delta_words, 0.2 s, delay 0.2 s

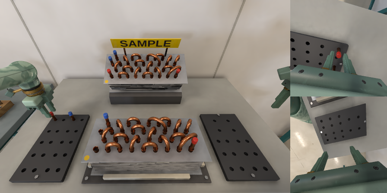R 435 303 270, 0 100 -1, -1 1 100, 70. L -440 452 414, 0 100 1, -1 -1 100, 28. Base. Head 0 41. Camera 526, 0 65 76, 100 0 0

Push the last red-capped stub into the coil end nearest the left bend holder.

R right 0 L down 7 away 1 tipaway 0 B500500500
